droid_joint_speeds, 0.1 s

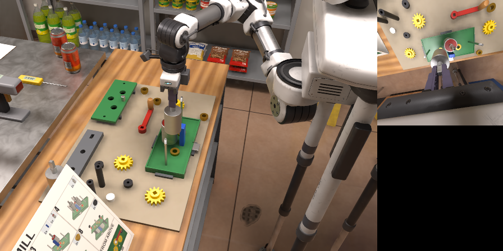R joints 65 109 -68 127 -61 95 66, 580 25 255, 0 0 -100, 2 -100 0, 11. Torso joints 676. Base. Camera 372 836 938, 14 -72 -68, -98 -22 3

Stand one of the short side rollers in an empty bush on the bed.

[0.01, -0.15, -0.36, 0.25, -0.34, -0.25, 0.08, 1.00, 0.001, 0.000, 0.000, 0.00]
